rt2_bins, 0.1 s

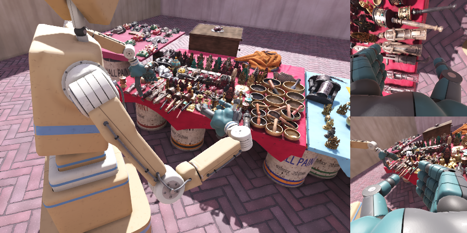R 612 -68 657, 16 98 -14, 92 -20 -34, 49, tips 0 -39 180, 43 36 183, 14 36 183, -14 36 183, -43 36 183. L 467 543 518, 36 -5 -93, -68 -70 -22, 145, tips 0 87 181, 43 -84 183, 14 -84 183, -14 -84 183, -43 -84 183. Camera 80 -767 1207, 35 74 -57, 91 -41 4

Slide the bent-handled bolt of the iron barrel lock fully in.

0 128 128 128 128 128 128 174 128 128 128 128 128 128 128 128 128 128 128 128 128 128 128 128 128 125 128 128 129 17 128 129 128 128 127 128 128 127 128 128 127 128 128 127 128
